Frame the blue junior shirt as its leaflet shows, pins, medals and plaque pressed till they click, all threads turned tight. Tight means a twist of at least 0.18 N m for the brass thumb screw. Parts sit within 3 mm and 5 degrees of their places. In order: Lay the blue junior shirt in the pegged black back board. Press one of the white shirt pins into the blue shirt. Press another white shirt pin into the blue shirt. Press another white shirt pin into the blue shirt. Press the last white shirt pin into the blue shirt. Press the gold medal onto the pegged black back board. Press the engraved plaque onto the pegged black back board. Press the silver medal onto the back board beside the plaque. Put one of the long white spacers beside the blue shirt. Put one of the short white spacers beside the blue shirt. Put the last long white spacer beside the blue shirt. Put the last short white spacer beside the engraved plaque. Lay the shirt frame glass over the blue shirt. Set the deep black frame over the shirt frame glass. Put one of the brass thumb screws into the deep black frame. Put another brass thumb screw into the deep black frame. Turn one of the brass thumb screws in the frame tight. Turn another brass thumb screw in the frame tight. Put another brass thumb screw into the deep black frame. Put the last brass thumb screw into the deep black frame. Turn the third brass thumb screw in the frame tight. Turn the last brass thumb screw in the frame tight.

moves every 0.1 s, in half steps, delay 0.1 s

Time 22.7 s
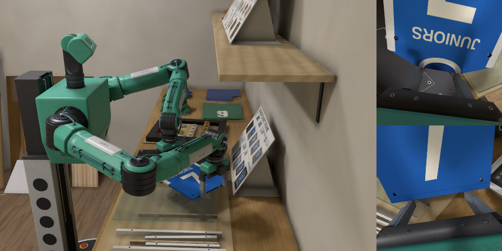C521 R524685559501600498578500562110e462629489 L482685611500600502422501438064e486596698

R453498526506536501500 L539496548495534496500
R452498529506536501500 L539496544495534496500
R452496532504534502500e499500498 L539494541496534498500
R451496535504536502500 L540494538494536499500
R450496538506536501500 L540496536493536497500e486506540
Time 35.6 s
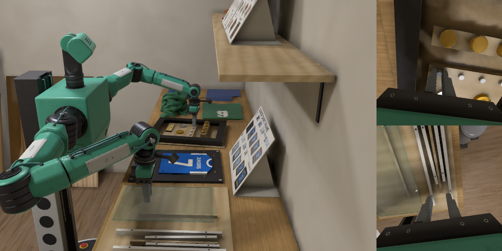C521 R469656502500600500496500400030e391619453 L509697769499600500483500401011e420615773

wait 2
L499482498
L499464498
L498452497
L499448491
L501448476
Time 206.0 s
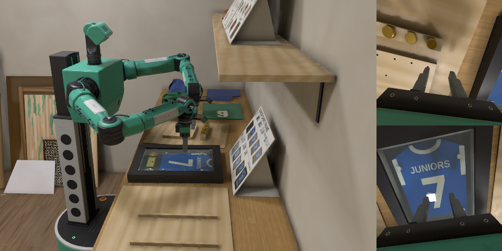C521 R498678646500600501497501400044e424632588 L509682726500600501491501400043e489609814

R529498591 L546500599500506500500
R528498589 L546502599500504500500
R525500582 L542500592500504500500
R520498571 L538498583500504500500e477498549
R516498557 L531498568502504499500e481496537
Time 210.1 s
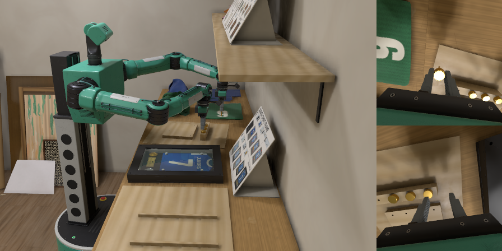C521 R521682723500600500485500401044e464633646 L554678786500600500493500400024e478612842

R506500527500502500500 L543494532502496499500
R503500519 L527498523
R501498512 L516498513499498498500
R498498504 L506496506
L500496500
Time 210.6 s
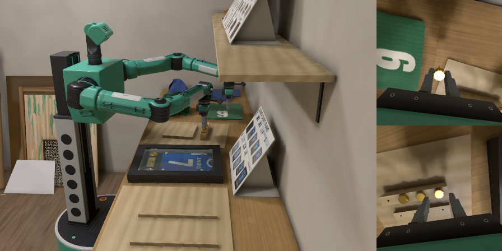C521 R522682729500600500484500401044e465633654 L563678793500600500496500400024e481612838

hold
hold
R494514499
R493530500
R494536499
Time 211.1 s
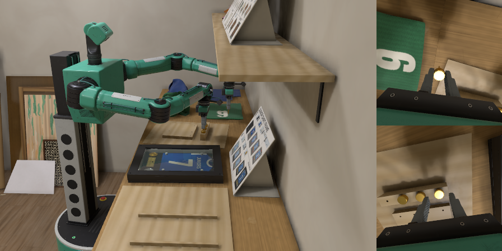C521 R522685729500600500484500401044e465634654 L563678793500600500496500400024e481612838

R496532498
R496524498
R497518499
R497508499
R497502499
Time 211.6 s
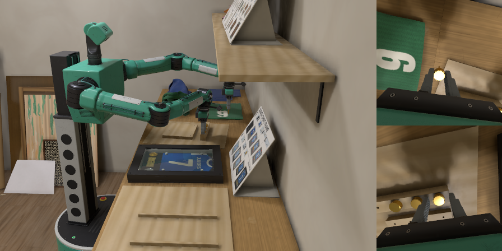C521 R521692729500600500484500401044e464639654 L563678793500600500496500400024e481612838

hold
R497498499500502500460
R497498499500502500460
R496498498501500497463
hold
R498498497500500500500
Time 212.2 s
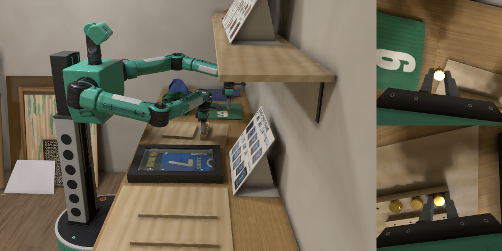C521 R521692729501600500483500401024e464639653 L563678793500600500496500400024e481612838

R499498498
hold
hold
R497480499e502488503 L494496487
R497462499e505478504 L492496477
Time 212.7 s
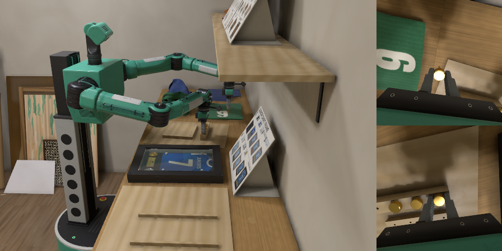C521 R521692729501600500483500401024e464639654 L563678793500600500496500400024e481612838

R498450497e506472501 L488496464
R496448498 L486498454
R497452495500498500500 L486498442
R491462489500496500500 L485498433
R477478472500490500500 L481498428e518496459
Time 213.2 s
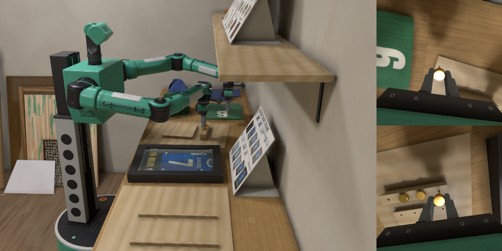C521 R521681729501600500484500401024e465632653 L561678783500600500496500400024e482612834

R465490454500480500500 L479496425
R451498434500472500500 L479494425
R440498420501466502500 L481496424
R434498414501464502500e464504406 L482498426
R432498411498462501500e459496405 L481498428500498500500
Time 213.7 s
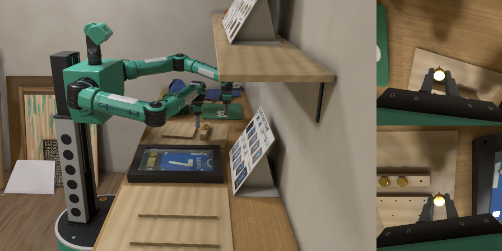C521 R510678713501600501507501400024e459633630 L556678761500600500496500400024e487611822

R432500411498462501500 L481498428
R432500411499462503500 L480498427
R432498411501460502500 L482498426
R432500411500460500500 L483498427e512502442
R432500411498462501500 L481496428e511498440
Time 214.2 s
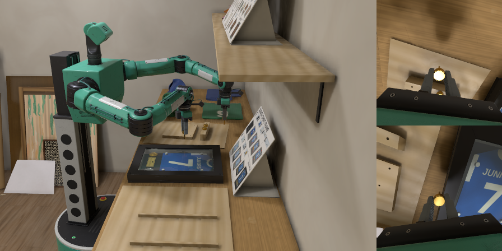C521 R492678689501600501543500410024e443633605 L552679742500600500497500400024e490612810

R433498413499462503500 L481496428e510500438
R434498412501462502500 L481498428e507502438
R434498412500462500500 L481500428
R433498413498462501500 L481498428
R434498414498460501500e401486438 L481498428
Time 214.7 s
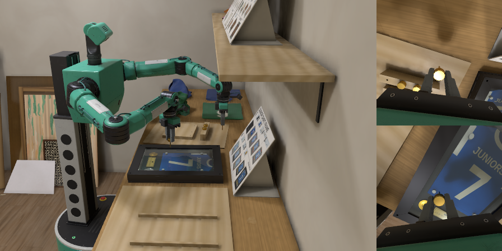C521 R474679664501600501572500430024e419631585 L547678722500600500497500400024e492612794

R434498414500462500500e397480446 L483498430
R434498414500462500500 L481498428
R434498414500462500500 L481498431
R434498414498462501500 L484498432
R435498416498462501500 L484498436
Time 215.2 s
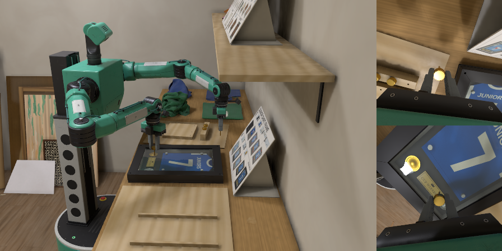C521 R457679640501600501592499460024e388627572 L543678702500600501497501400024e491613777

R436498418500462500500 L484500443e489504433
R438496421500464500500 L487502451499498498500
R441498426499466498500 L490504459
R453506440498474501500 L492508469
R465512454498484501500 L493508478
